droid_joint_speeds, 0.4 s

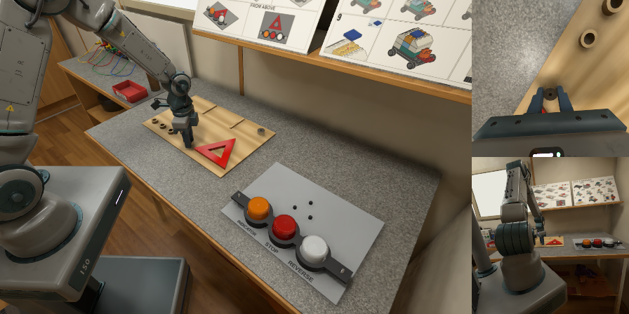R joints -66 35 -14 113 13 34 45, 331 378 804, 0 -1 -100, 5 100 -1, 27. Torso joints 456. Base. Camera 559 -289 1355, -7 73 -68, 100 5 -5

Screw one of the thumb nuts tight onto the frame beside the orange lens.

[0.11, -0.14, 0.01, 0.04, -0.07, 0.08, -0.18, 0.81, 0.000, 0.000, 0.000, 0.000]
